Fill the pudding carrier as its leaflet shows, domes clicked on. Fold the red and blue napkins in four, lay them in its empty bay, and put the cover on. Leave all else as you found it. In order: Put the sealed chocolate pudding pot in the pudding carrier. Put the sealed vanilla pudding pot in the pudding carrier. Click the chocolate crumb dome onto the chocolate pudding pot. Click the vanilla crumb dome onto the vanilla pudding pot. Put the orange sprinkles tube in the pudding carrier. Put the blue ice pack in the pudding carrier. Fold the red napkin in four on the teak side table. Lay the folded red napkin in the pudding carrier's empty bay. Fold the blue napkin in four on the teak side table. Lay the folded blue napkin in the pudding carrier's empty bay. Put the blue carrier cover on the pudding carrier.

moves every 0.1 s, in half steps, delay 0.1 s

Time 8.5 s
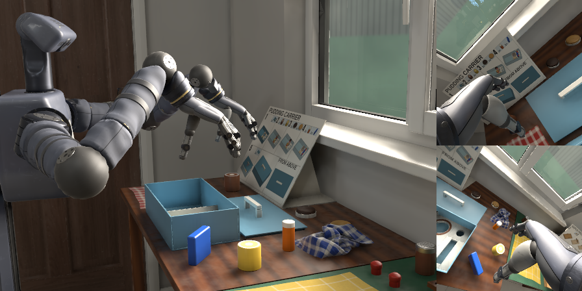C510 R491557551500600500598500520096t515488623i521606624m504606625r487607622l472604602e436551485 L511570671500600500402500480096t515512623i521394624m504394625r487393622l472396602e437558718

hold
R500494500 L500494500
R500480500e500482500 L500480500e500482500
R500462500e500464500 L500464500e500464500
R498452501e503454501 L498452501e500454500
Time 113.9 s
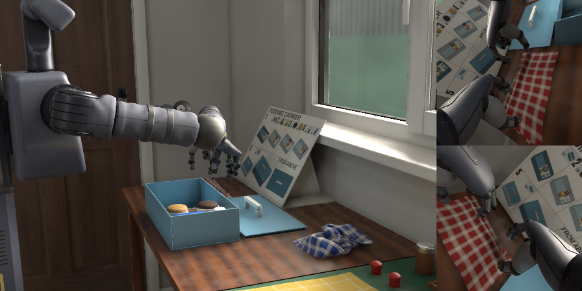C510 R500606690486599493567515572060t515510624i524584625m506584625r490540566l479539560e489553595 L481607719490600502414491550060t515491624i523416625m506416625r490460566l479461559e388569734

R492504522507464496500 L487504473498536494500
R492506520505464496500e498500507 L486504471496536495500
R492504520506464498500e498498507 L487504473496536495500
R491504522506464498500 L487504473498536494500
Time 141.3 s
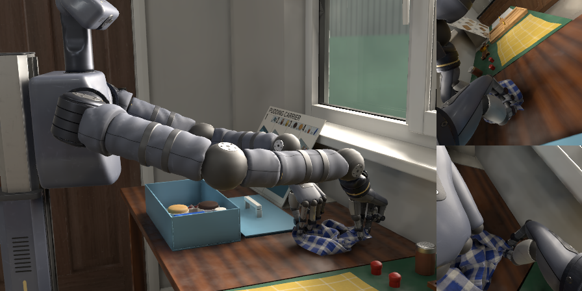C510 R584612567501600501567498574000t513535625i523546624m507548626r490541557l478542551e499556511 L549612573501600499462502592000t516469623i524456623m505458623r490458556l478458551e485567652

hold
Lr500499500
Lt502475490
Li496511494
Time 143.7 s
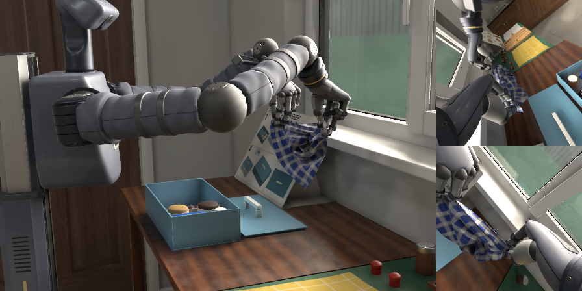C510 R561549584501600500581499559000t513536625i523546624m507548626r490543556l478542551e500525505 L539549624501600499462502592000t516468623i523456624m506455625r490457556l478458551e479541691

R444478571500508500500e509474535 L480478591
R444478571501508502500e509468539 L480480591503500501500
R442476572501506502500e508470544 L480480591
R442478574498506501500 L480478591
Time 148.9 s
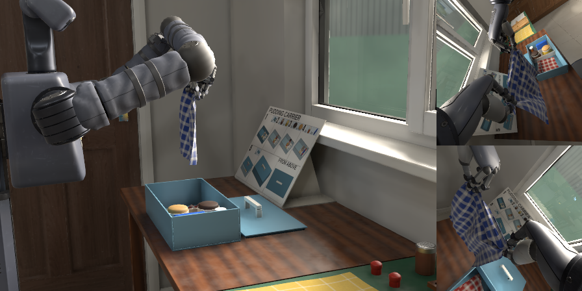C510 R481534670500600500573500569000t514537625i523549625m507548626r490543556l478542551e485507577 L470534717500600500438501579000t510462622i523456623m508448628r490457556l478458551e397535729

L503502503 B500500530
R504502492 B500500519
L505502503 B500500508
R506500492
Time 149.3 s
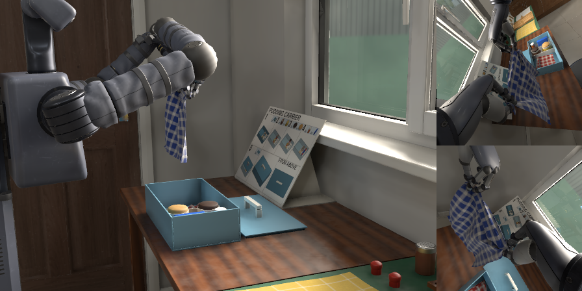C510 R476534676500600500568499573000t514537625i523549625m507548626r490543556l478542551e486507584 L461534723501600500433501575000t510462622i523456623m508448628r490457556l478458551e389535730

L505504503
hold
L500504506
hold
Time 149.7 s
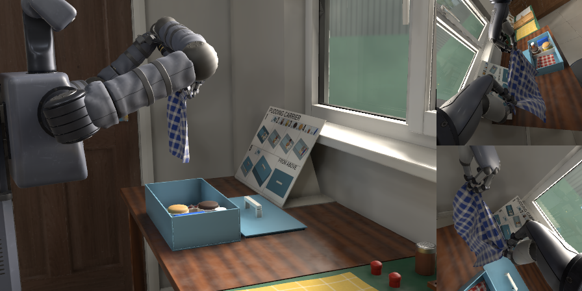C510 R477534676500600501568499573000t514537625i523549625m507548626r490543556l478542551e486507583 L462534722500600500434500575000t510462622i523456623m508448628r490457556l478458551e389535730

hold
R503502495
hold
hold
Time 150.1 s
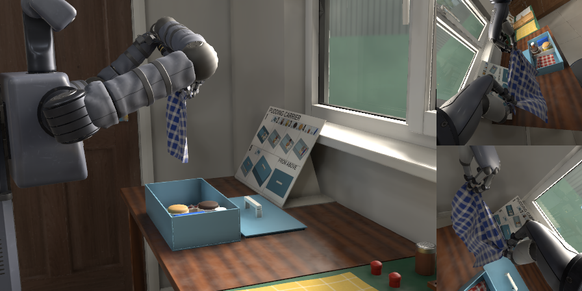C510 R477534676500600501568499573000t514537625i523549625m507548626r490543556l478542551e486507583 L462534722500600500434500575000t510462622i523456623m508448628r490457556l478458551e389535730

R500500500500500500500 L500500500500500500500
hold
hold
hold
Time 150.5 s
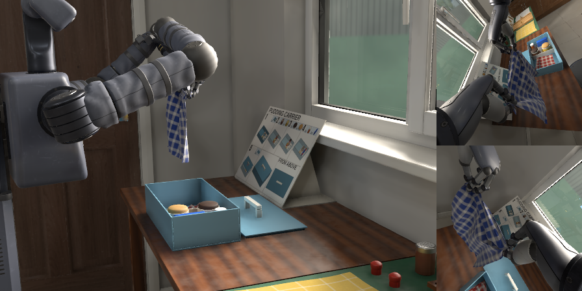C510 R477534676500600501568499573000t514537625i523549625m507548626r490543556l478542551e486507584 L462534722501600499434501575000t510462622i523456623m508448628r490457556l478458551e389535730

hold
hold
hold
hold
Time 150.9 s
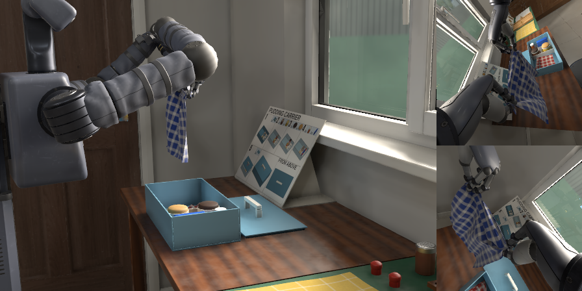C510 R477534676500600501568499573000t514537625i523549625m507548626r490543556l478542551e486507584 L462534722501600499434501575000t510462622i523456623m508448628r490457556l478458551e389535730

hold
hold
hold
hold
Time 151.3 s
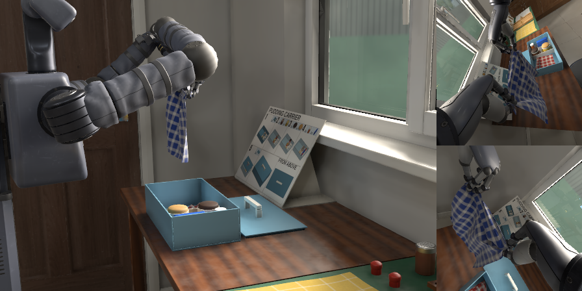C510 R477534676500600501568499573000t514537625i523549625m507548626r490543556l478542551e486507584 L462534722501600499434501575000t510462622i523456623m508448628r490457556l478458551e389535730

hold
hold
R525520506 L523524513
R549542515 L547548522
R568560522498498501500 L566568528501496502500
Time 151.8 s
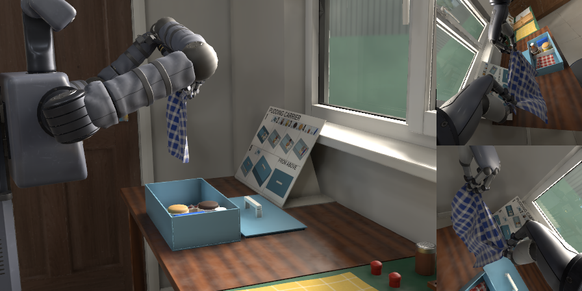C510 R479536677501600501568499573000t514537625i523549625m507548626r490543556l478542551e487510584 L465537723501600499434501575000t510462622i523456623m508448628r490457556l478458551e392536729

R577566523 L574576532
R577568523500496500500 L574578532
R573566522 L568576532502496499500
R553562514e506532504 L549570526502498499500
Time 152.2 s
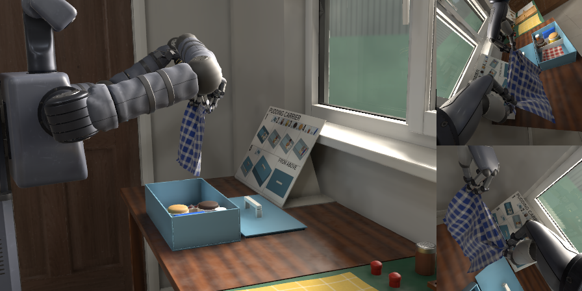C510 R495550683500600500567500574000t514537625i523549625m507548626r490543556l478542551e489519586 L480551729500600499434501575000t510462622i523456623m508448628r490457556l478458551e402538724

R527558506 L522566516503502501500
R489548491 L484556503503508501500
R455540479 L453544491502514499500
R441534475 L436536485502516499500
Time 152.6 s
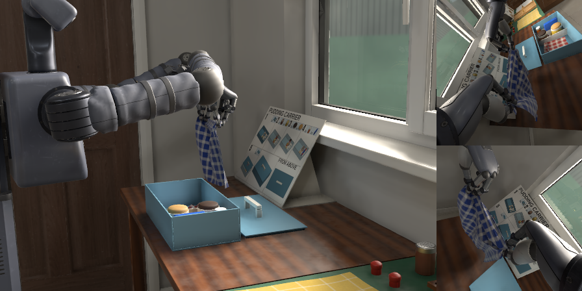C510 R497561684500600501567499574000t514537625i523549625m507548626r490543556l478542551e490523585 L482564730500600499437501578000t510462622i523456623m508448628r490457556l478458551e400544724

R439534474 L434536484502516499500e436532523
R439536476498498501500 L436538485501510502500e429530520
R439536476e503508495 L438540485501502502500e428528518
R439536476e501506497 L437538483
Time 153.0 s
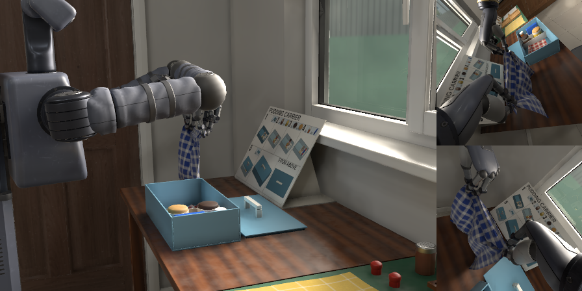C510 R483568679500600501567499574000t514537625i523549625m507548626r490543556l478542551e491526583 L468571726500600500446500584000t510462622i523456623m508448628r490457556l478458551e386551729

R439536476 L437540483
R441540475 L440542484
R444544477 L442544485
R444546477 L442546485
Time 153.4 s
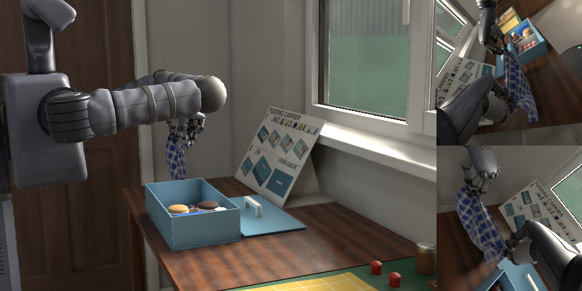C510 R471575675500600501567499574000t514537625i523549625m507548626r490543556l478542551e491529584 L455578721500600500446500584000t510462622i523456623m508448628r490457556l478458551e370555731

R444546477 L442546485
R444546478 L445546487e428490499
R447546480 L448548488
R449544481 L449548487
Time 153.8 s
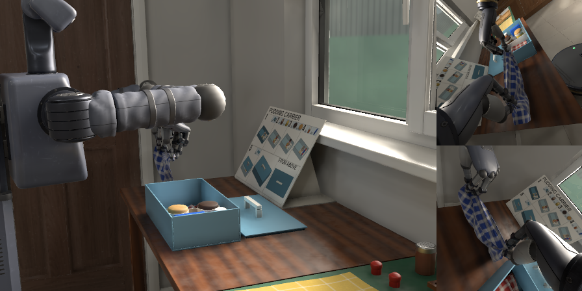C510 R459585671500600501567499574000t514537625i523549625m507548626r490543556l478542551e490534587 L443587718500600500446501584000t510462622i523456623m508448628r490457556l478458551e355554730

R453546480 L452548489
R456544481e491522516 L456544489
R458540482e491518516 L461540490
R475526487 L473528496
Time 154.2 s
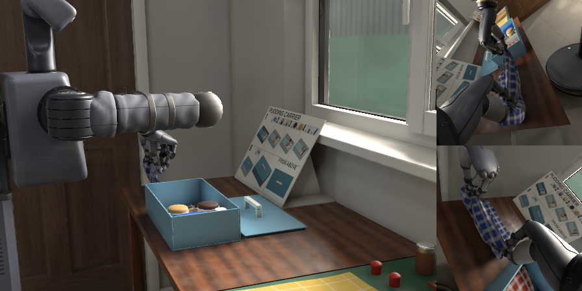C510 R449594668500600501567499574000t514537625i523549625m507548626r490543556l478542551e488538591 L433597714500600500446500584000t510462622i523456623m508448628r490457556l478458551e344550729

hold
hold
hold
hold
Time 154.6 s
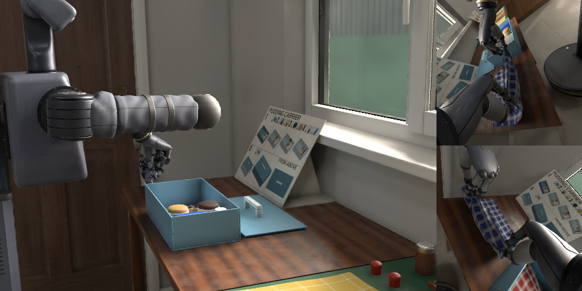C510 R447596667500600501567499574000t514537625i523549625m507548626r490543556l478542551e488539591 L431599713500600499446501584000t510462622i523456623m508448628r490457556l478458551e343550729

hold
R508472499 L509472509
R518440503 L521442512
R527420504 L525422513
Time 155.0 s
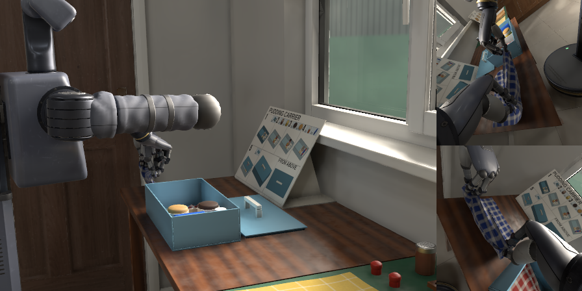C510 R448591668500600501567499574000t514537625i523549625m507548626r490543556l478542551e488536590 L432594714500600499446501584000t510462622i523456623m508448628r490457556l478458551e345550730

R529416505e506450485 L527416512
R534416508e504450486 L535416516
R541418509e503456484 L542420520
R553424514e504462482 L552428523
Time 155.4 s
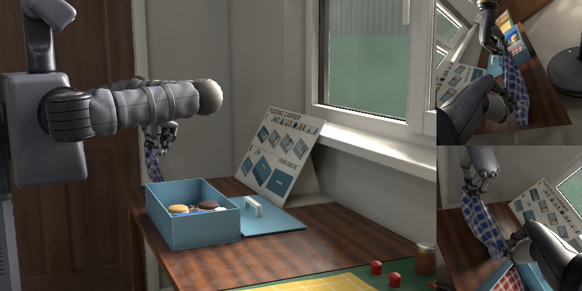C510 R454574670500600501567499574000t514537625i523549625m507548626r490543556l478542551e489526587 L439577716500600499446501584000t510462622i523456623m508448628r490457556l478458551e356551731

R563434517 L563436523
R571446518 L572448527
R578458520 L579460528
R586472524 L584476531503494501500
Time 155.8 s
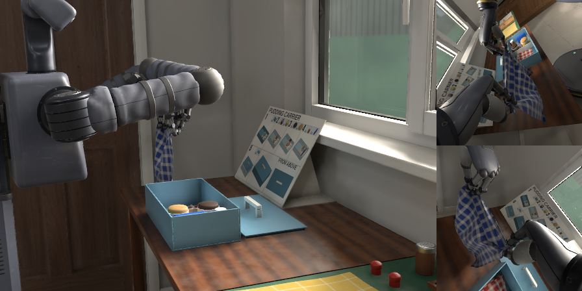C510 R468561674500600500567500574000t514537625i523549625m507548626r490543556l478542551e490521584 L452563721500600499446501584000t510462622i523456623m508448628r490457556l478458551e376550731

R589488525 L589490532503492501500
R590498525 L589500534502492499500
R591502527e499504504 L589504534502492499500
R591502527 L589504534502492499500
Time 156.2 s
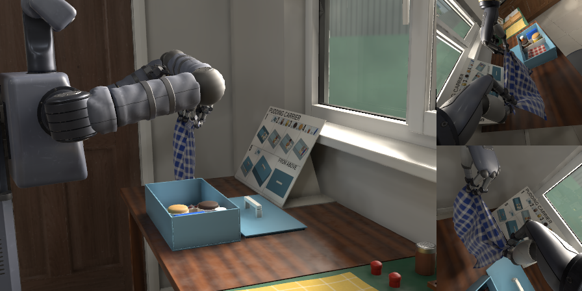C510 R486558680500600500567500575000t514537625i523549625m507548626r490543556l478542551e490522584 L471561727500600499443501582000t510462622i523456623m508448628r490457556l478458551e395546726

R590502525 L589506534502492499500
R578502520 L577506529
R566504516 L563504525504494501500
R552502510 L549504522
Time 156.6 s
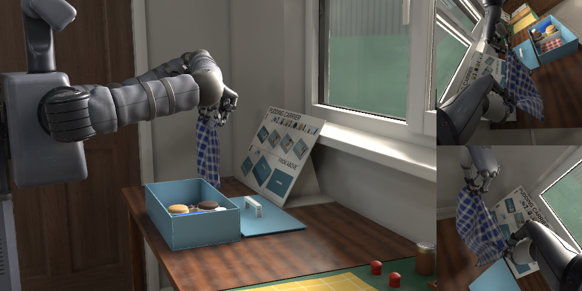C510 R503558686500600500567500575000t514537625i523549625m507548626r490543556l478542551e489524588 L488561732500600498440502580000t510462622i523456623m508448628r490457556l478458551e414535717

R531500504 L526504515
hold
hold
hold
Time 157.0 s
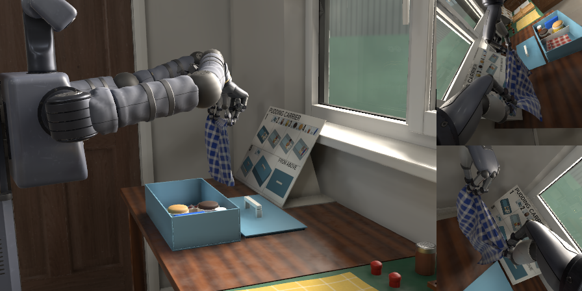C510 R508558688500600500567500575000t514537625i523549625m507548626r490543556l478542551e488524589 L493561734500600499439501579000t510462622i523456623m508448628r490457556l478458551e419530713

hold
hold
hold
hold
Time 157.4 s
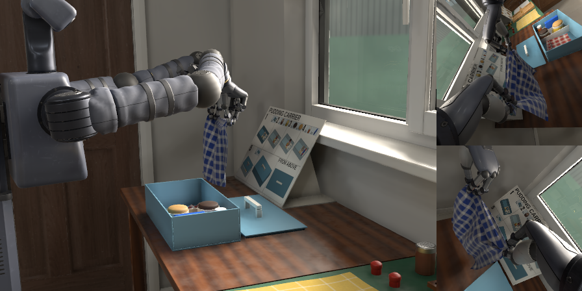C510 R508558688500600501567500575000t514537625i523549625m507548626r490543556l478542551e488524589 L493561734501600499439501579000t510462622i523456623m508448628r490457556l478458551e419531713

hold
L499506504
R504502494
hold
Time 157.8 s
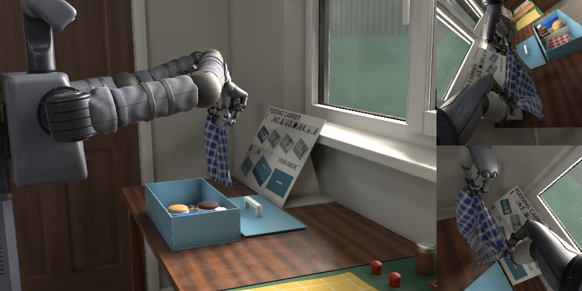C510 R508558688500600501567500575000t514537625i523549625m507548626r490543556l478542551e488524589 L493561734501600499439501579000t510462622i523456623m508448628r490457556l478458551e419531713

hold
hold
hold
hold
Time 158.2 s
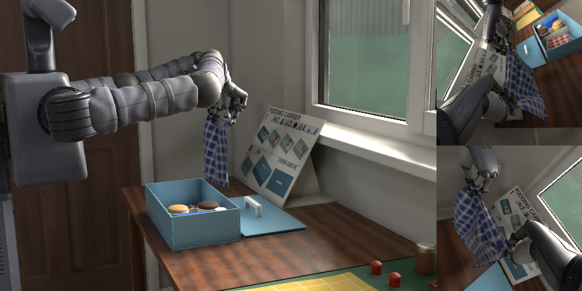C510 R508558688500600501567500575000t514537625i523549625m507548626r490543556l478542551e488524589 L493561734501600499439501579000t510462622i523456623m508448628r490457556l478458551e419531713

hold
hold
hold
hold
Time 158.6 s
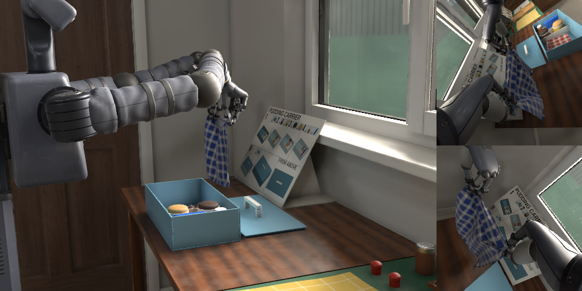C510 R508558688500600501567500575000t514537625i523549625m507548626r490543556l478542551e488524589 L493561734501600499439501579000t510462622i523456623m508448628r490457556l478458551e419531713

hold
hold
hold
hold
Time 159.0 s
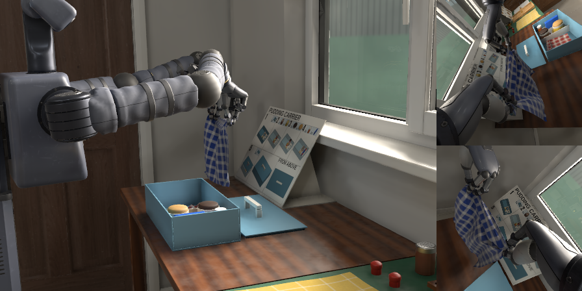C510 R508558688500600501567500575000t514537625i523549625m507548626r490543556l478542551e488524589 L493561734501600499439501579000t510462622i523456623m508448628r490457556l478458551e419531713

hold
hold
hold
hold
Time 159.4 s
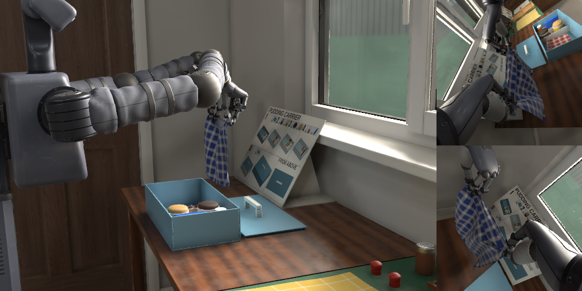C510 R508558688500600501567500575000t514537625i523549625m507548626r490543556l478542551e488524589 L493561734501600499439501579000t510462622i523456623m508448628r490457556l478458551e419531713

R512514479 L508508485501504502500
R518528465 L515510468501510502500
R515538463e520516464 L515514468503510501500
R509542476e513514475 L508516478503506501500
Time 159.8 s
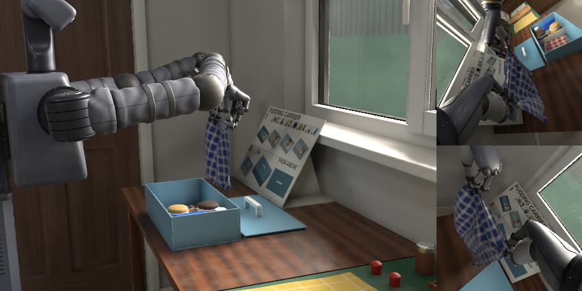C510 R510563683500600500567499574000t514537625i523549625m507548626r490543556l478542551e491527584 L495562728500600500444500583000t510462622i523456623m508448628r490457556l478458551e420532711

R494536496e505514490 L493518498
R481528513e497516511 L480518517500500500500
R475516521e492508522 L475514525
R471510520 L470512525
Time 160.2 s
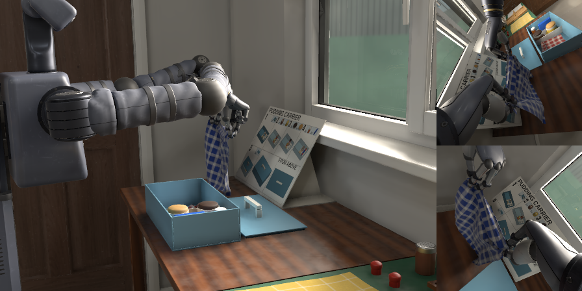C510 R507568684500600500567500575000t514537625i523549625m507548626r490543556l478542551e491529585 L492565730500600500445501584000t510462622i523456623m508449628r490457556l478458551e417536714

R469506515 L466512520
R463506508 L462514513e454526532
R459506497 L458518501
R456506487 L455522492
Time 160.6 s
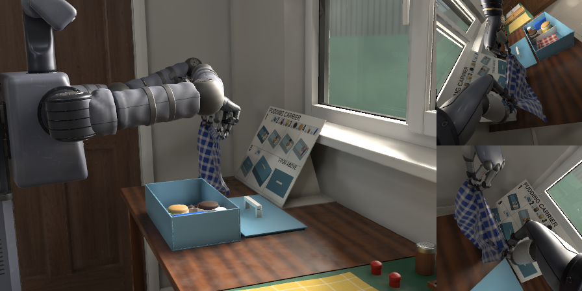C510 R499569687500600501567499575000t514537625i523549625m507548626r490543556l478542551e490529587 L484567732500600500445500584000t510462622i523456623m508449628r490457556l478458551e408541720

R456508481 L453522486
R456508481 L453520484
R451510478 L449520481
R446512478e504500492 L446518482
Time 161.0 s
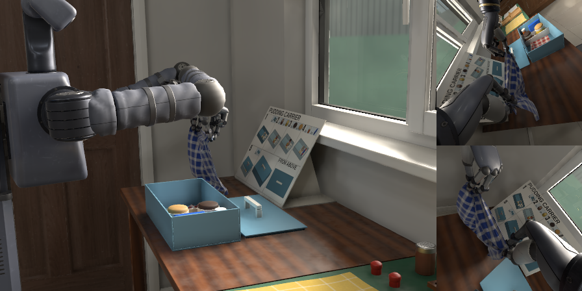C510 R489571683500600501567499574000t514537625i523549625m507548626r490543556l478542551e491530585 L474571729500600500445500584000t510462622i523456623m508449628r490457556l478458551e395549726

R446512476e503496495 L445516480
R452510476 L449514481
R472508484 L471510489
hold
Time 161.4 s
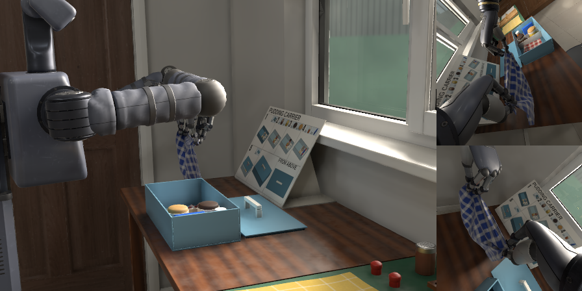C510 R480572679500600501567499575000t514537625i523549625m507548626r490543556l478542551e491529584 L464573725501600500445500584000t510462622i523456623m508448628r490457556l478458551e384553729

R501504497 L501504502
hold
hold
hold
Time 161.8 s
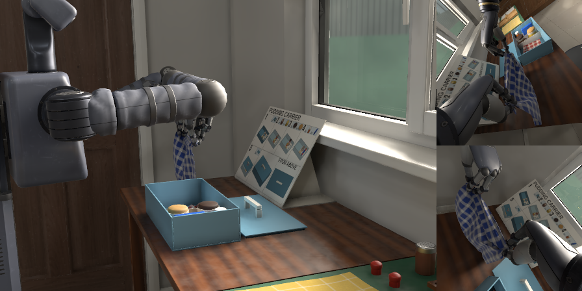C510 R480573679500600500567500575000t514537625i523549625m507548626r490543556l478542551e491530584 L464574725500600500445500584000t510462622i523456623m508448628r490457556l478458551e384553729

hold
hold
hold
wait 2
R480514490 L481516494
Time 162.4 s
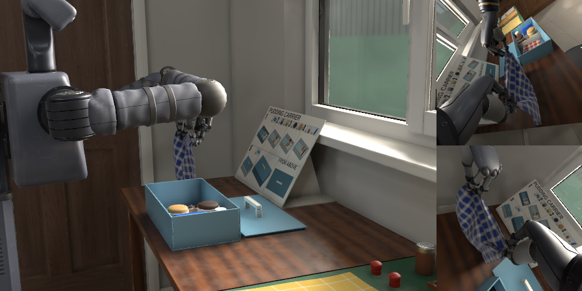C510 R480573679500600500567500575000t514537625i523549625m507548626r490543556l478542551e491530584 L464574725500600500445500584000t510462622i523456623m508448628r490457556l478458551e384553729

R458528480 L459530484
R444536477 L443536481e429512509
R439538476 L441538480e425506508
R441538473 L442540477
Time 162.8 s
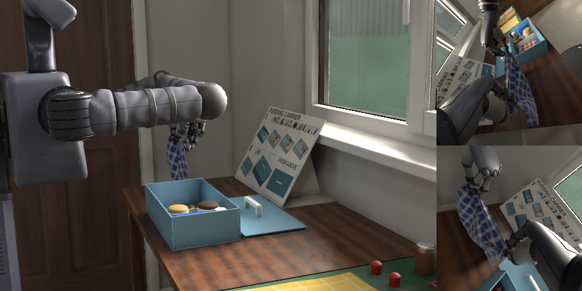C510 R471578676500600501567499574000t514537625i523549625m507548626r490543556l478542551e491533585 L455579721500600500445500584000t510462622i523456623m508448628r490457556l478458551e370556730

R443540475e497514509 L444542478
R446542478 L448542482
R449542479 L448542484
R449544481 L451544487
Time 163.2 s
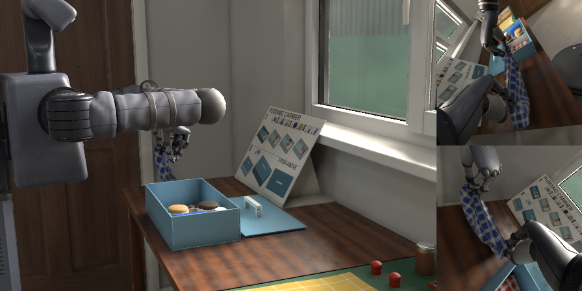C510 R459586671500600501567499574000t514537625i523549625m507548626r490543556l478542551e490537587 L443587717500600500445500584000t510462622i523456623m508449628r490457556l478458551e355556730

R452544482 L453544486
R454544484 L456544487
R459540484 L461540490
R473524490 L475526494
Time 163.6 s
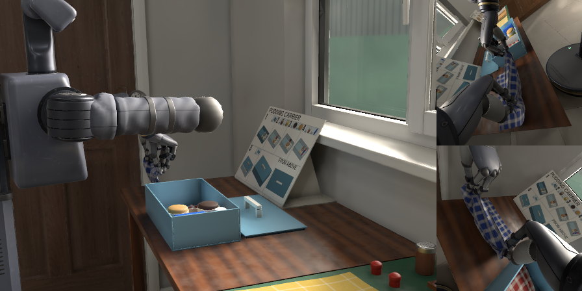C510 R449595668500600501567499574000t514537625i523549625m507548626r490543556l478542551e488542590 L434596713500600500445500584000t510462622i523456623m508449628r490457556l478458551e344552729

R490510495
hold
hold
hold
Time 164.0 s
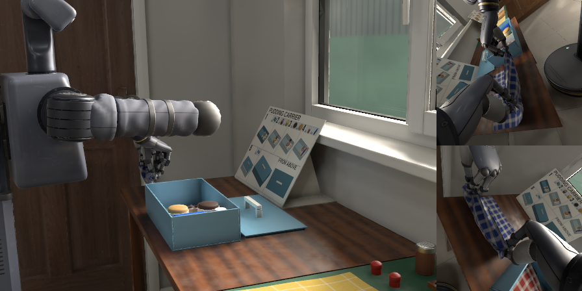C510 R447597667500600501567499574000t514537625i523549625m507548626r490543556l478542551e487543591 L431598713500600500445500584000t510462622i523456623m508449628r490457556l478458551e343551729

R514506504498508501500 L513506508500514500500
R530510509498516501500e500500500 L527510512500528500500
R540514514500520500500e500500500 L537514515500534500500
R541514516500520500500 L537514515502536499500
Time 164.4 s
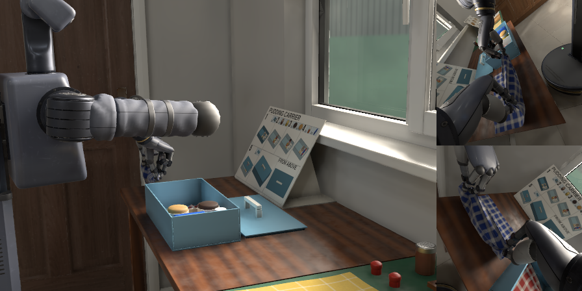C510 R451598669500600500572500569000t514537625i523548625m507548626r490543556l478542551e487543591 L435599714500600499457501590000t510462622i523456623m508449628r490457556l478458551e352557729

R539514515500520500500 L534514512502536499500
R540514514500520500500 L534514512503536501500
R541516516500522500500 L535516511501536502500i496509495
R543520515500522500500 L537518511500538500500
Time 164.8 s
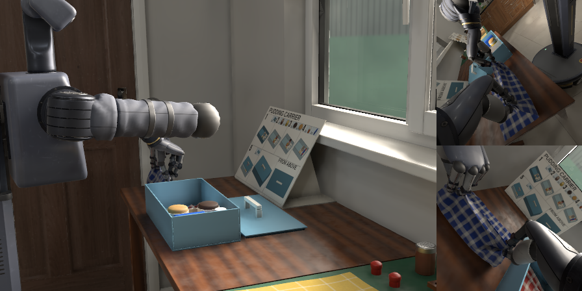C510 R460601672500600500582500557000t515537625i523548625m507548626r490543556l478542551e486546592 L442602717500600500483500599000t510462622i523457623m508449627r490457556l478458551e368563728

R543522515500522500500 L536520513500538500500i496510495
R541522516500520500500 L536520513502536499500
R541524516500518500500e492510509 L535522511502530499500
R542526518502514499500e494510508 L536524513500524500500e561488488
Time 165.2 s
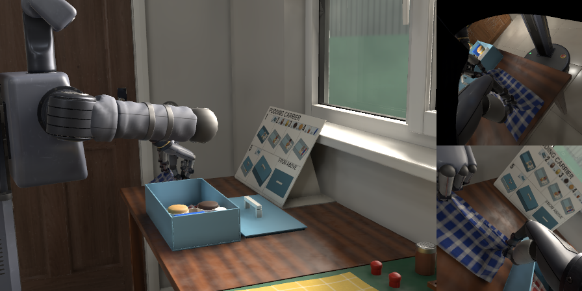C510 R469606675500600500590501543000t515537625i523548625m507548626r490543556l478542551e485549594 L450607720500600500511500599000t510462622i522457623m507450627r490457556l478458551e384565725

R541530516502510499500e493524504 L536526513500520500500e558482489
R536534513500508500500e490540501 L531530511502514499500e549490488
R515536506e487550498 L512534504502508499500
R493534498e486550496 L493534498
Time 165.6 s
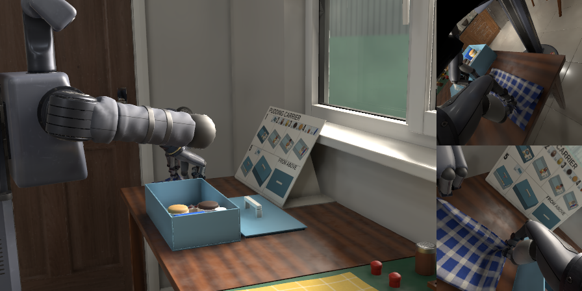C510 R477613679499600500593501536000t515537625i523548625m507548626r490543556l478542551e483556594 L457613723500600500523500597000t509462622i522457623m507450627r490457556l478458551e393563723

R488522496e492530496 L489522497
Re497512499 L495508497
L499500498
hold
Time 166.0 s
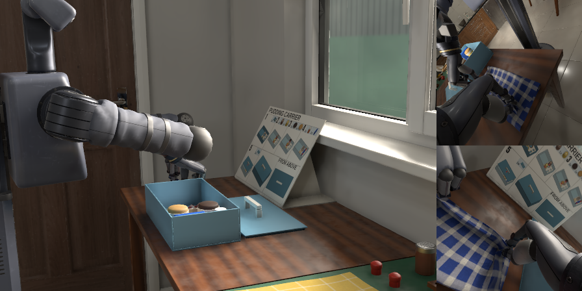C510 R476617678500600500593500536000t515537625i523548625m507548626r490543556l478542551e482560593 L456617722500600500524500597000t509462622i522457623m507450627r490457556l478458551e392565723

hold
hold
R500506500t503527488i497489495m498489492r499500500 L500506500t508485494i498506497m497513491
R502512499t502509495i501506501m499505497r500499502l501499503e493518498 L501512502t506499499i501490502m499497496r500501504l500500502
R503510501t501487499i502521501m500521500r500498507l501497505e492524496 L501510502t505516502i503474503m500481499r500502508l501503505
